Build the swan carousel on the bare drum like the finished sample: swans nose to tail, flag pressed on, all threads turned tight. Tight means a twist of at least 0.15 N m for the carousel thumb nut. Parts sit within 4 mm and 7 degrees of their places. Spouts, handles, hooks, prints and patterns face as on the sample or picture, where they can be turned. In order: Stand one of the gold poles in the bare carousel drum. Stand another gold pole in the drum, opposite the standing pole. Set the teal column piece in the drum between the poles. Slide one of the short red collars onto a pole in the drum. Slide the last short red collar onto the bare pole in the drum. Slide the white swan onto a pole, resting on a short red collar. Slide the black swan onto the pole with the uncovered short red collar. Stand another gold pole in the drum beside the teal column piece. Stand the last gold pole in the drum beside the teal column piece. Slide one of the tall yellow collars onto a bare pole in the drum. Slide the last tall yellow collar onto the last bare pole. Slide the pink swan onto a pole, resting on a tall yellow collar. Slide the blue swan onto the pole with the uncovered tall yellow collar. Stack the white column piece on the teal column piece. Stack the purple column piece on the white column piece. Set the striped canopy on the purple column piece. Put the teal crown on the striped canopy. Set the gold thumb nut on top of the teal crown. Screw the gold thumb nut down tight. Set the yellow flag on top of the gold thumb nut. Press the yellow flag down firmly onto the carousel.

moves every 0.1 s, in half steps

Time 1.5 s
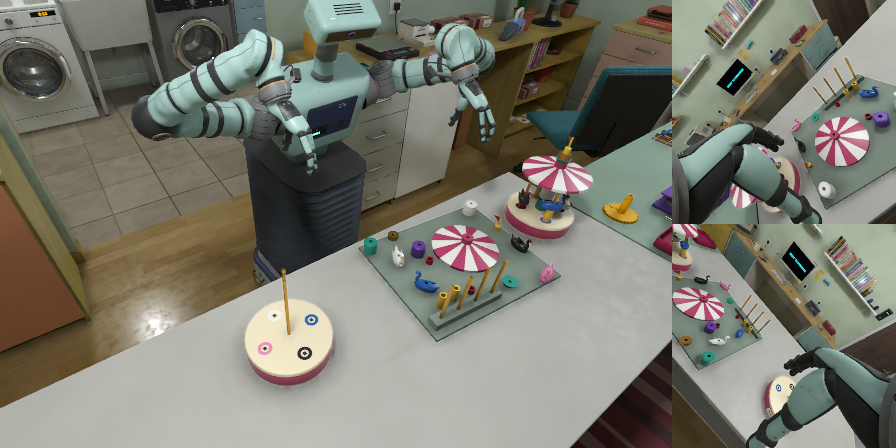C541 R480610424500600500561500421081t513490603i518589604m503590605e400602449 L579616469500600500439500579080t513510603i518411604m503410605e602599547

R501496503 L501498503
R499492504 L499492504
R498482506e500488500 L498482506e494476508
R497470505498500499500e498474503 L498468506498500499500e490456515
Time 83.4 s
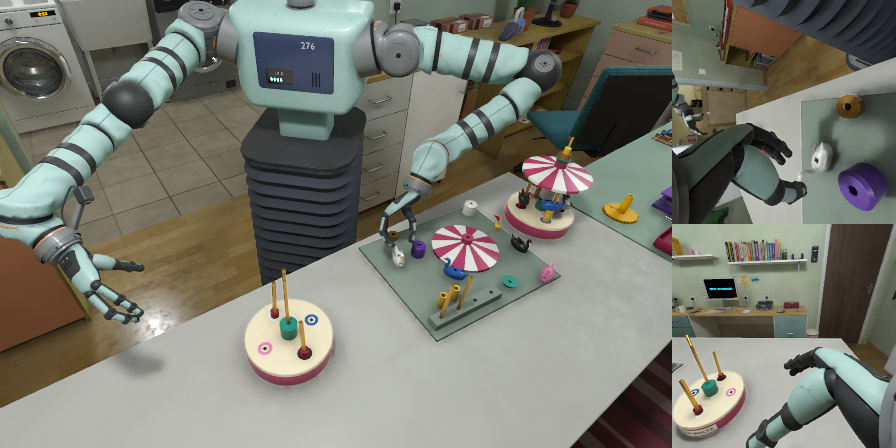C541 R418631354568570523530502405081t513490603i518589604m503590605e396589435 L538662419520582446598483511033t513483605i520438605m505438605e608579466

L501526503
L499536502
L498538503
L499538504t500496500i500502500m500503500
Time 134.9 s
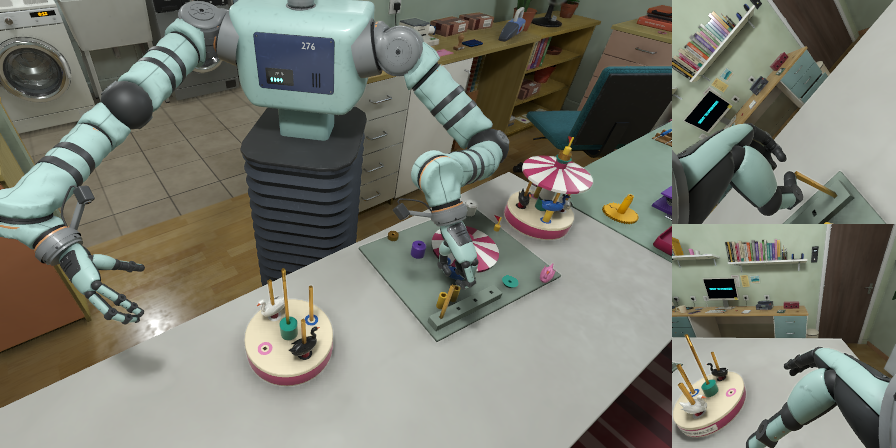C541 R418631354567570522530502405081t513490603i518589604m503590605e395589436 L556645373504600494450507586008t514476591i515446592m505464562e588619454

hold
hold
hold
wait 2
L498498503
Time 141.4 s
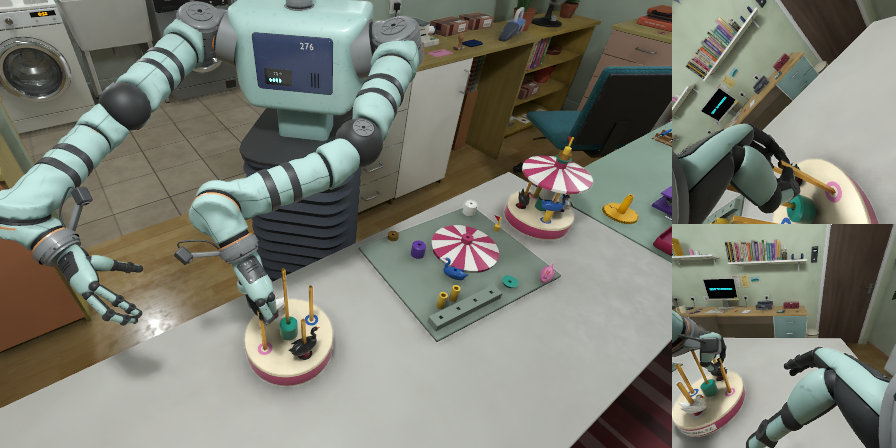C541 R418631353568570523530502405081t513490603i518589604m503590605e395590436 L468647352508599493432510572000t515470590i516455592m505463554e510596416

L503514502
L502508504
hold
hold
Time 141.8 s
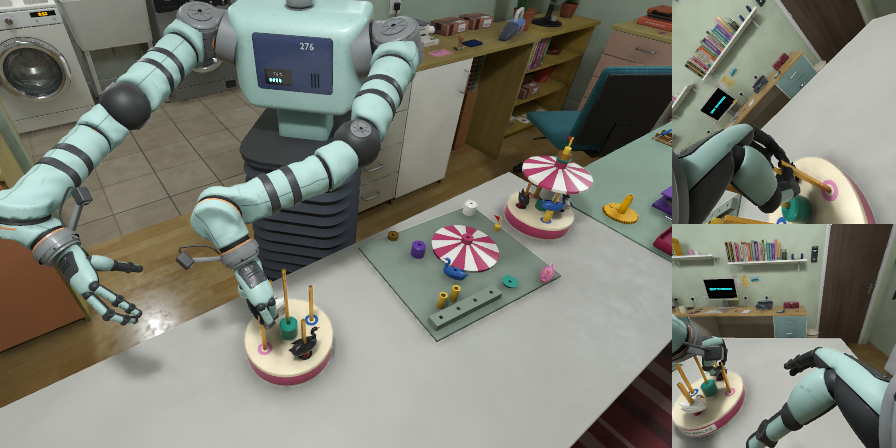C541 R418631353568570523530502405081t513490603i518589604m503590605e395590436 L468649352508599493432510572000t515470590i516455592m505463554e509597417

hold
L502498504t501498499i500502499
Lt500499500i500501500
Lt500501500i500499500
Lt500502500i500498500
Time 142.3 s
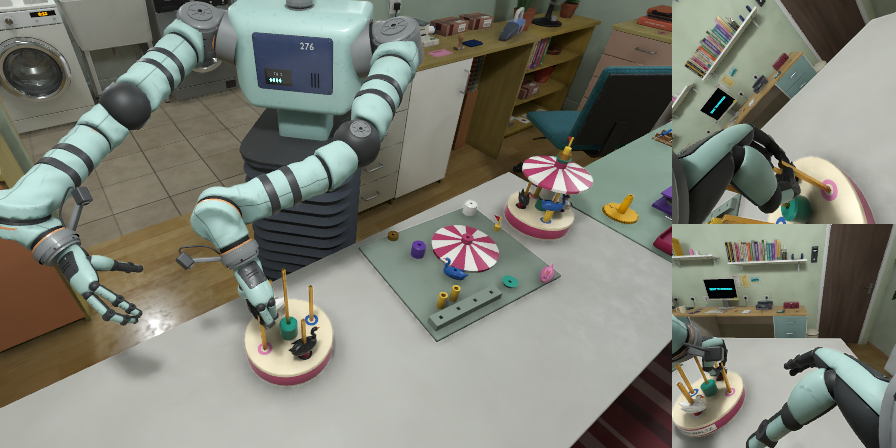C541 R418631353568570523530502405081t513490603i518589604m503590605e395590436 L468650352508599493432510572000t515471590i516455592m505463554e509597417

Lt500503500i500498500
Lt500503500i500497500
Lt500505500i499493499m500500501
Lt500506502i499491503m500501503
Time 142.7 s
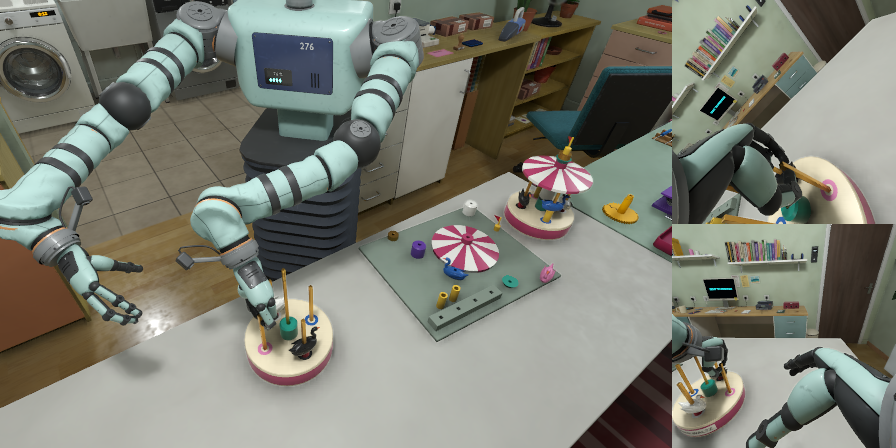C541 R418631353568570523530502405081t513490603i518589604m503590605e395590436 L468649352508599493432510573005t515474590i516451592m505463554e509597417

Lt500512509i499483510m499501516
Lt501521514i501473514m499490537
Lt500529511i504470509m499463547
Lt499525505i505476502m501452535
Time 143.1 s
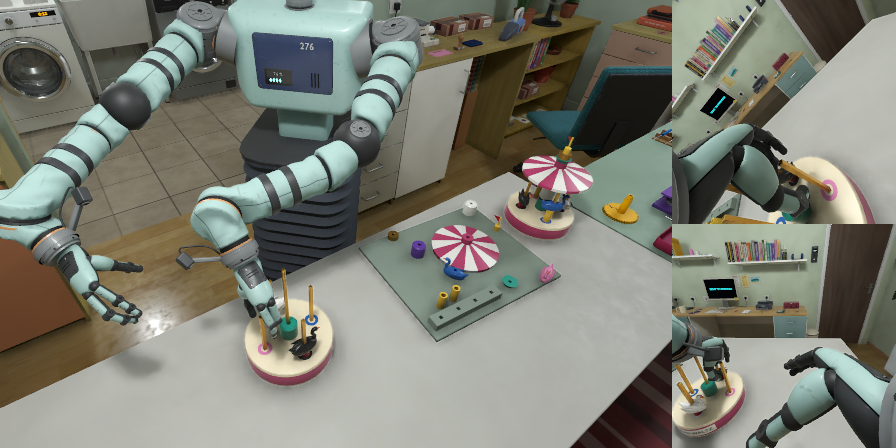C541 R418631353568570523530502405081t513490603i518589604m503590605e395590436 L468649352508599493432510572042t515495604i516423606m504456590e509597417

Lt498516500m501456516
Lt498507499m501474502
hold
Lt499498500i500502500m500501499
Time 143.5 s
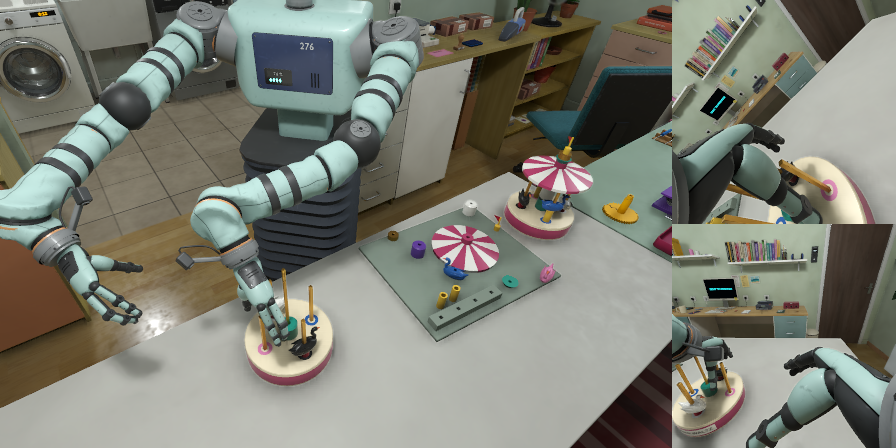C541 R418631353568570523530502405081t513490603i518589604m503590605e395590436 L468649352508599493432510572080t513510603i520410604m505412606e509597417

L503486502t500492501i500507501m500509499
L503470502t500488501i500512501m500512500
L504440505t500486500i500514500m500512500
L504410505t500487500i500513500m500513500
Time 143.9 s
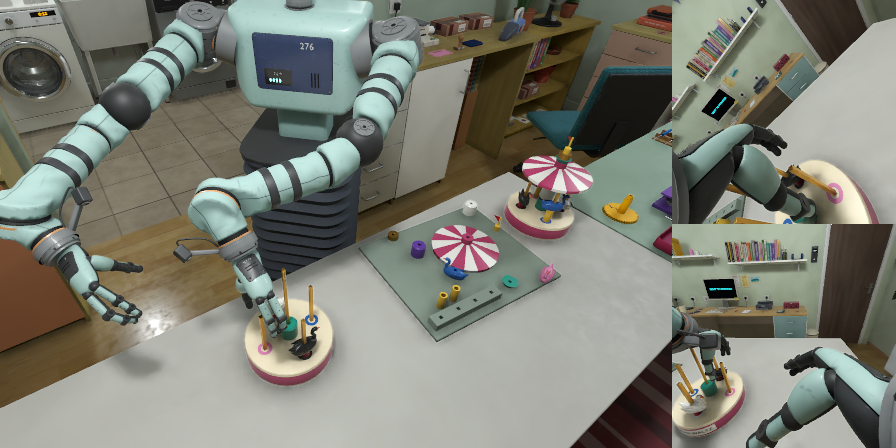C541 R418631353568570523530502405081t513490603i518589604m503590605e395590436 L468643352508599493432510573064t513499604i520422605m505423605e510595416

L507394504t500488500i500512500m500512500
L510392507500502500500t500486500i500513500m500512500
L532406514504510498500t500488500i500512500m500511500e541472482
L558428522508520496500t500495500i500501500m500501500e574488480
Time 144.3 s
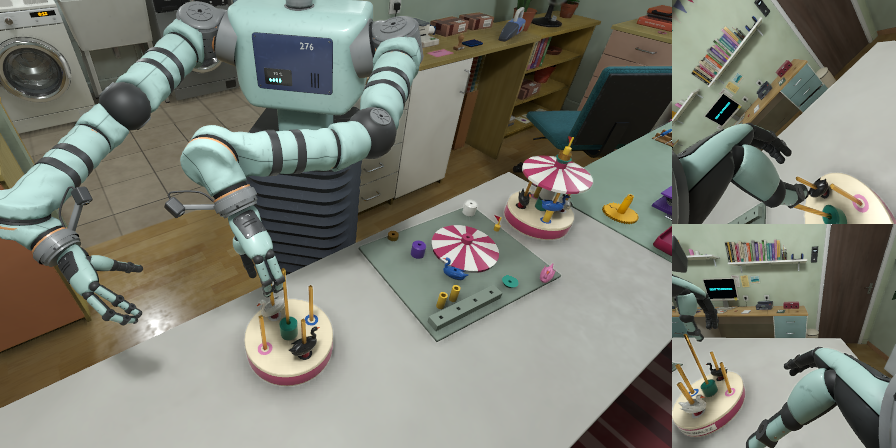C541 R417631353568570523530502405081t513490603i518589604m503590605e395590436 L471621353508600494435510575034t513484604i520437605m505437605e517589412

L581458530509528494500t500501500i501500500m500501500e602498484
L595484535508532491500t500498500i500503500m500503500e622488491
Re503500499 L600496538509534490500i500504500m500504500e625478500
L600500541512534489500t500499500i500501500m500501500
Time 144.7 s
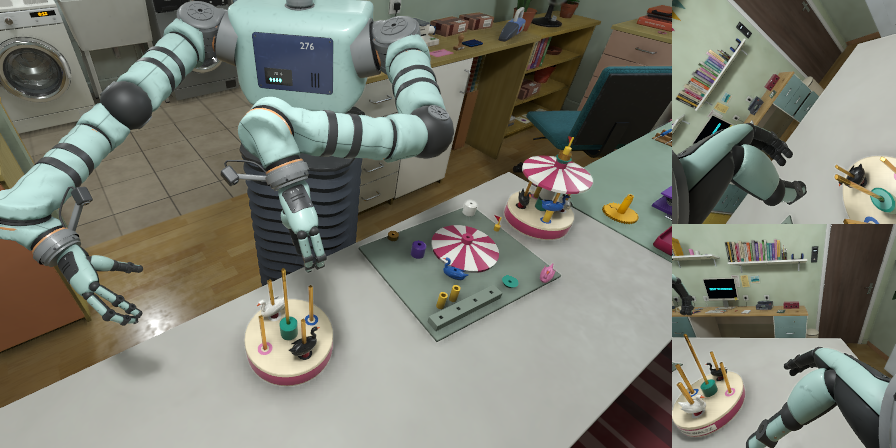C541 R418631353568570523530502405081t513490603i518589604m503590605e396589436 L490615360512599496455509589029t513482604i520440605m505440605e543586410

L599500540511534488500t500499500i500501500m500501500
L595500538508534488500t500494499i500503499m500503499
L595500538508534488500t500499500i500501500m500501500
L597502539508536488500t500495499i500502500m500503499
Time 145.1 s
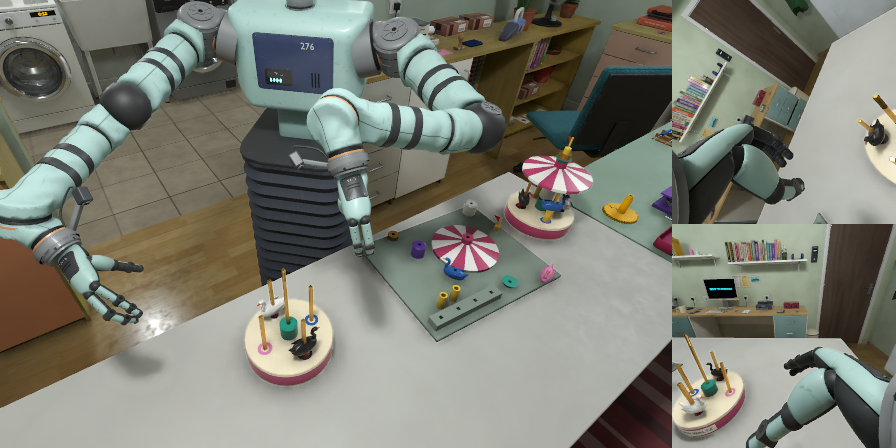C541 R418631353568570523530502405081t513490603i518589604m503590605e395590436 L511615368520598498480506598024t513479604i520442605m505442605e567588418

L595520538506536487500t500501501i500500501m500499501e595524564
L592540535506532487500t500501500e583538573
Re504498498 L582558531505528489500e574536576
L574570530502528489500
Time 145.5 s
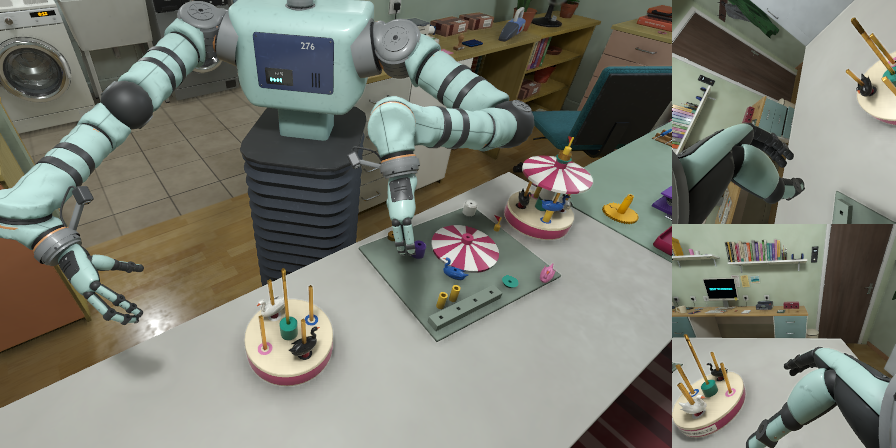C541 R418631353567570523530502405081t513490603i518589604m503590605e396589436 L532624375527596496505503600025t513479604i520442606m505442606e587594434

L569578530502526489500
L569578530499526490500
L569578530499526490500
L566578530501526491500
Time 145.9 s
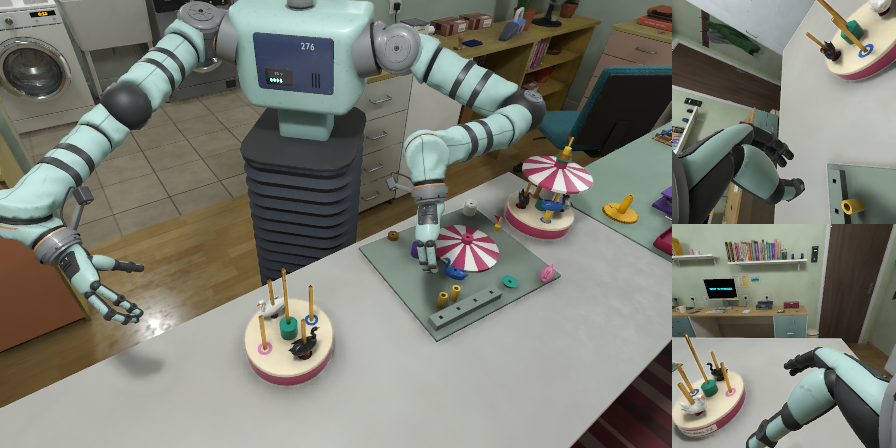C541 R418631353568570523530502405081t513490603i518589604m503590605e395590436 L547642381533594490526502597025t513480604i520442606m505442606e599594452

L557584526500522493500
L544588520499516494500
L525574512499510497500
L508552506
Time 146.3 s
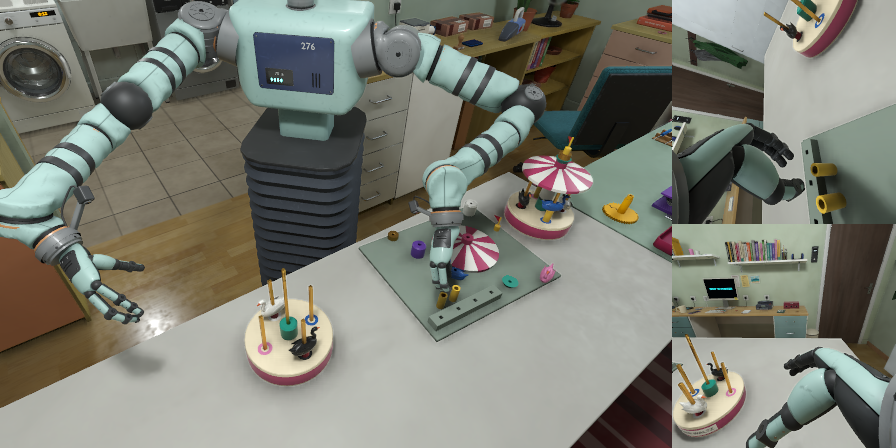C541 R418631354568570522530502405081t513490603i518589604m503590605e395590436 L558660385536592485538500592025t513480604i520442606m505441606e603597461

L499526502
hold
L498496503
hold
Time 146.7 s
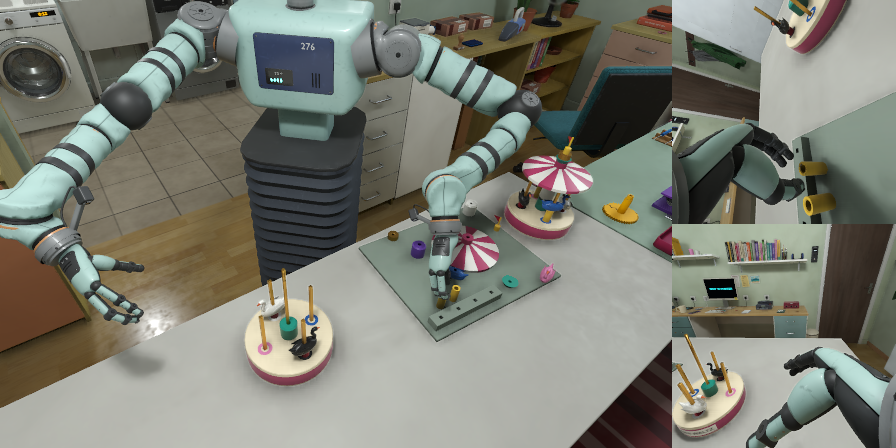C541 R418631353568570523530502405081t513490603i518589604m503590605e395590436 L558664385536592485539500592025t513480604i520442606m505442606e603599462

hold
hold
L497496501
L494496501
hold
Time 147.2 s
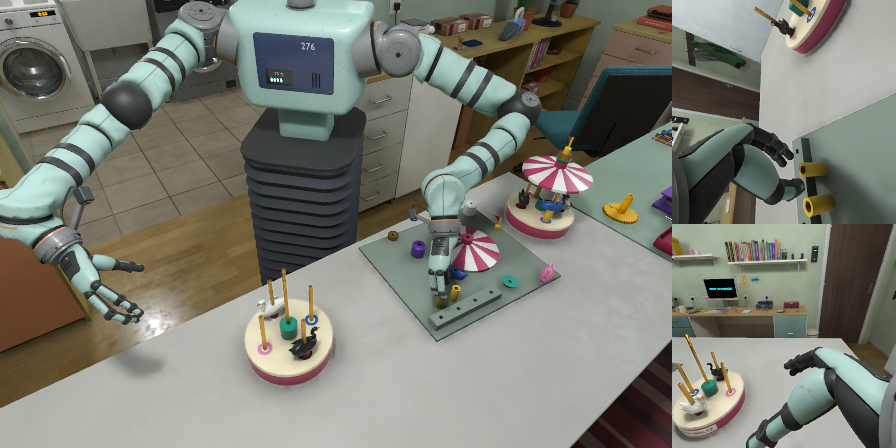C541 R418631353568570523530502405081t513490603i518589604m503590605e395590436 L557664385536592485538500592025t513480604i520442606m505442606e602599461

hold
L499502502
L497510501
L497520501
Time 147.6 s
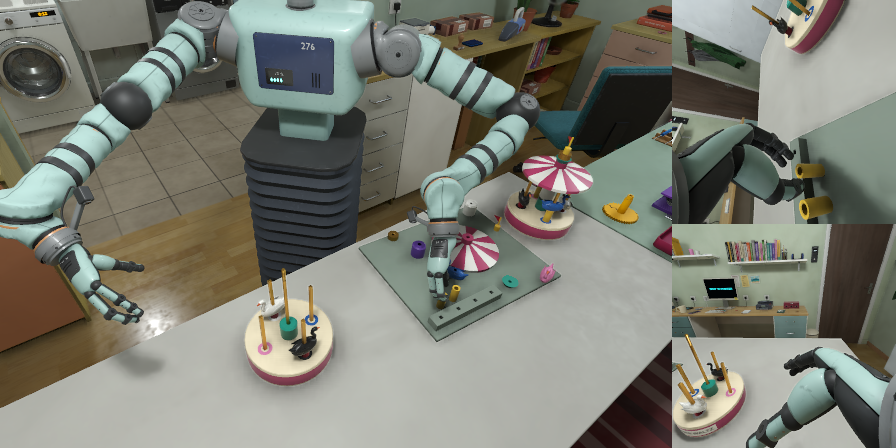C541 R418631354568570523530502405081t513490603i518589604m503590605e395590436 L557666385536592485538500592025t513480604i520442606m505442606e602601461

L499528502t500498501i500504500m500504500
L499524504t500496501i500506500m500506500
L499516504t500496500i500507499
L499508502t500494500i500507500m500506500
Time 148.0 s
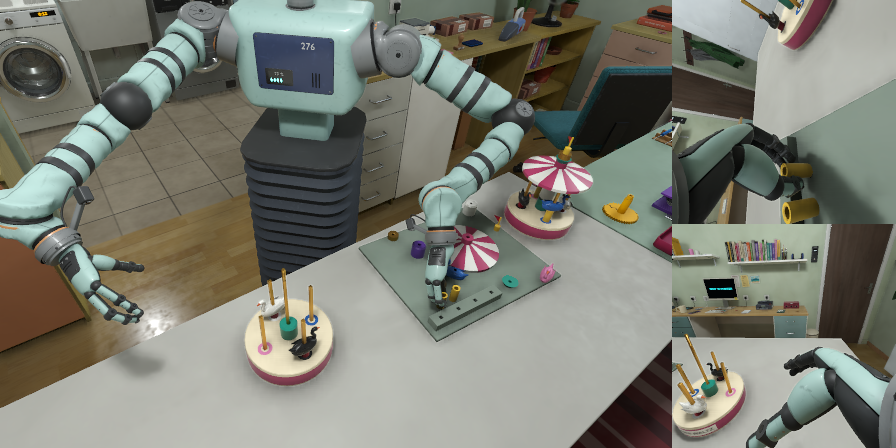C541 R418631353568570523530502405081t513490603i518589604m503590605e395590436 L557671385536592485538500592016t513476605i520448605m505447606e601605462

L499502502t500494500i500506500m500506500
Li500505500m500506500
Lt500498499i500502499m500502499
Lt500493498i499503499m500503498
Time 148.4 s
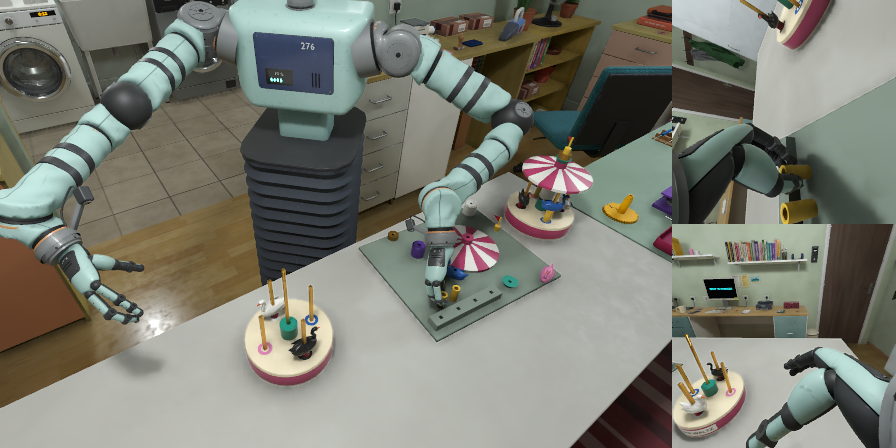C541 R418631354568570522530502405081t513490603i518589604m503590605e395590436 L557672385536592485538500592011t513475605i520452606m505450606e600605462

Lt501490496i499503498m500504497
L499494502t501490497m500504498
L499484502t501490497i499505498m500505498
L497466501
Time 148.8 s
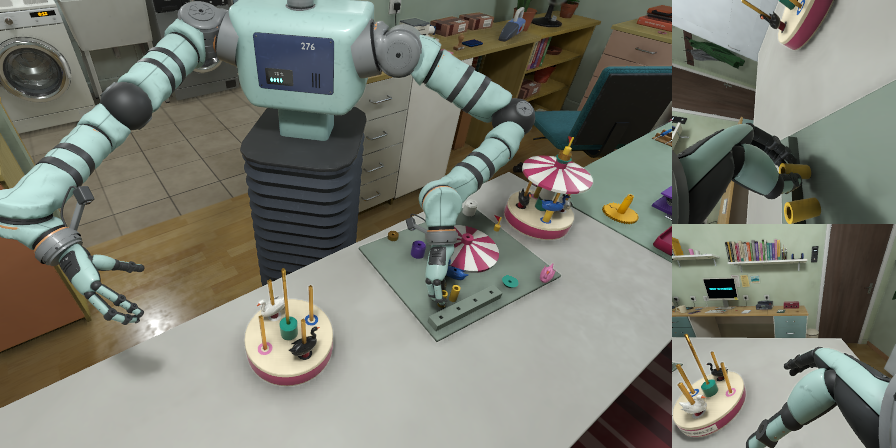C541 R418631353568570523530502405081t513490603i518589604m503590605e395590436 L557670385536592485538500592010t513473604i520451605m505450605e601604462

L488438492
L478416483
L464410468
L450414456
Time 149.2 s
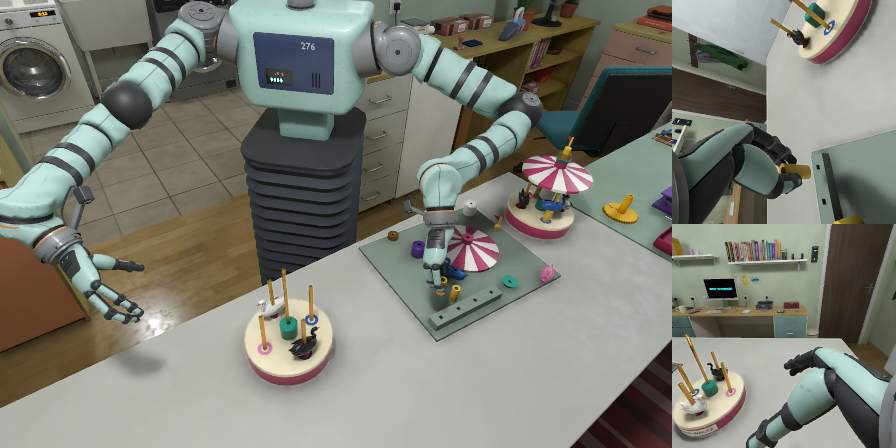C541 R418631354567570522530502405081t513490603i518589604m503590605e395590436 L551653379536592485538500592009t513473604i520452605m506450605e601598457

L443418452
L443418452
L442418454
L441420455
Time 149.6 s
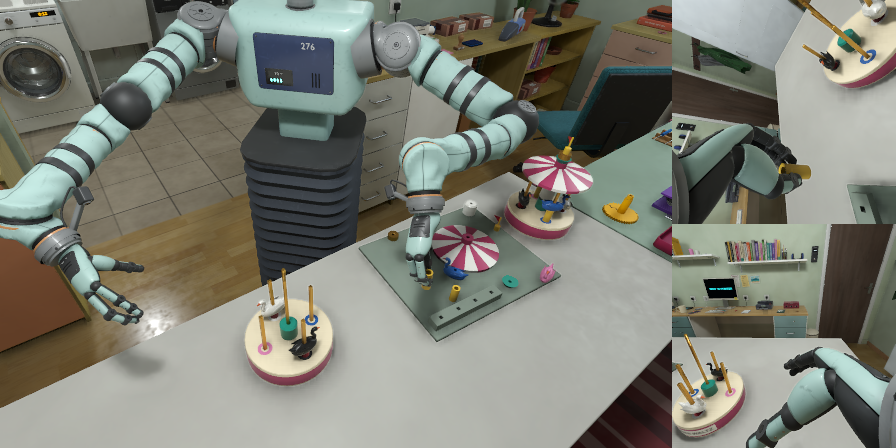C541 R418631353567570523530502405081t513490603i518589604m503590605e395590436 L539635368536592485538500592009t513473604i520452605m506450605e593597443

L439418459
L436420459
L428432461
L419446462
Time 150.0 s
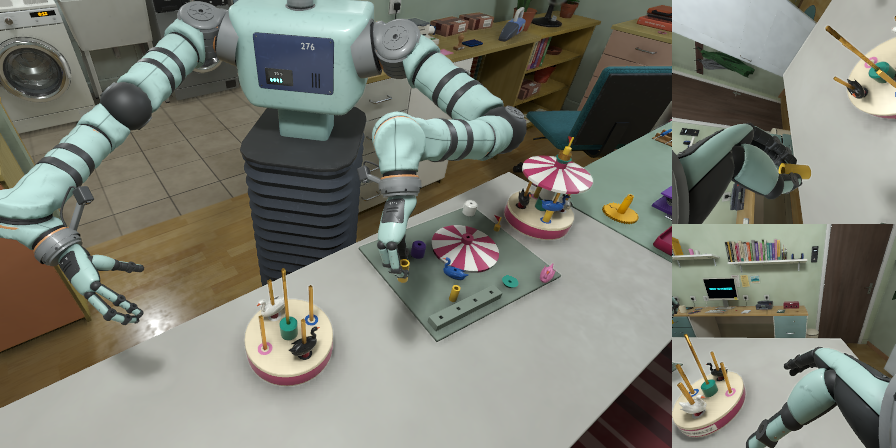C541 R418631353567570523530502405081t513490603i518589604m503590605e395590436 L524620358536592486538500592009t513473604i520452605m506450605e580594428

L413466465
L406484471
L404494478
L402498485
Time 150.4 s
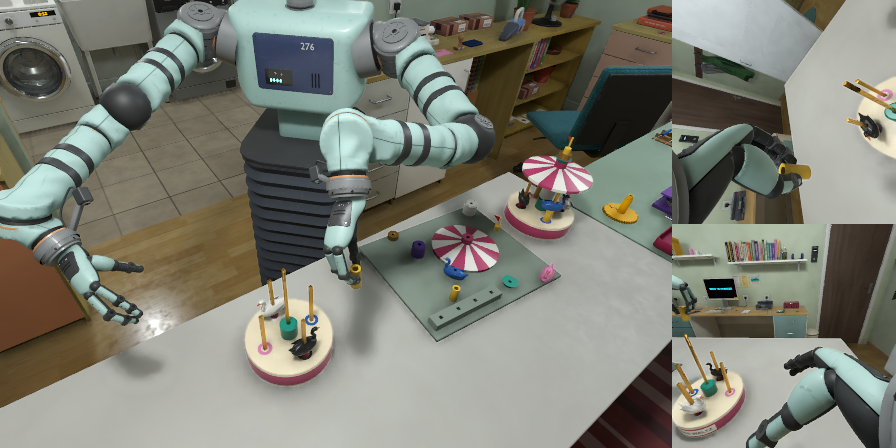C541 R418631353568570523530502405081t513490603i518589604m503590605e395590436 L503617352536592486538499592009t513473604i520452605m506450605e561594417

L397498491
L397500498
L397514503
L403528505
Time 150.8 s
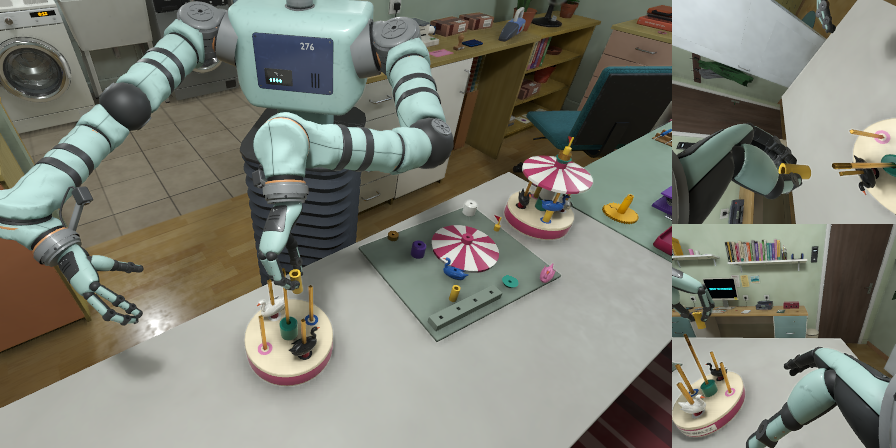C541 R418631353568570523530502405081t513490603i518589604m503590605e395590436 L480619350536592486538499592009t513473604i520452605m506450605e541593412

L413552507499502502500
L431568506
L458564505
L482548505
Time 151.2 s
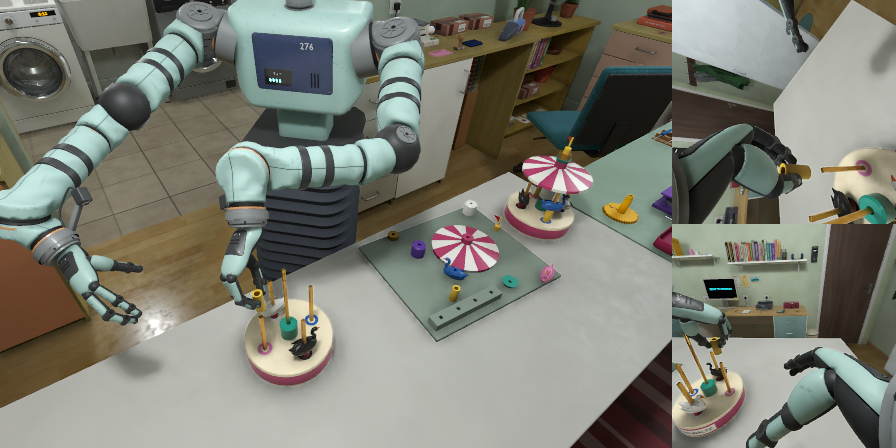C541 R417631353568570523530502405081t513490603i518589604m503590605e395590436 L467632351536592485539500592009t513473604i520452605m506450605e527597413

L497526505
hold
L503498502
hold
hold
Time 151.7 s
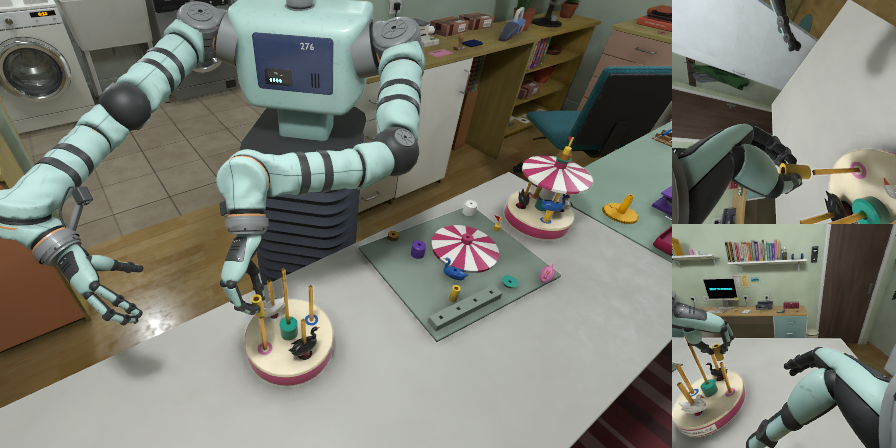C541 R418631353568570523530502405081t513490603i518589604m503590605e395590436 L466635351535592485539500592009t513473604i520452605m506450605e526599413

hold
L503498502e499492497
L505498503
hold
